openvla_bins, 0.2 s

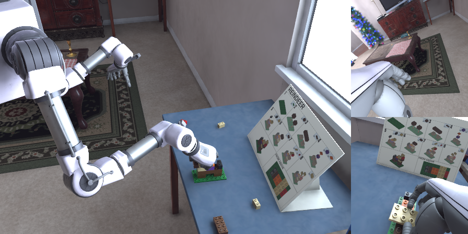R 101 166 1187, -9 54 84, 100 8 5, 15, tips 15 25 108, 23 65 110, 5 45 64, -12 42 57, -28 39 52. L -272 -189 1621, 11 75 65, 65 44 -62, 96, tips 15 12 123, 26 -105 124, 5 -106 125, -16 -106 122, -40 -102 103. Base. Camera 1664, -2 -81 -59

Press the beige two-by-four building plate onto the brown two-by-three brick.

129 128 129 110 135 119 1 128 128 128 128 128 128 128 128 128 128 128 128 128 128 128 128 128 128 128 128 128 255 128 128 128 128 128 128 128 128 128 128 128 128 128 128 128 128 128 128
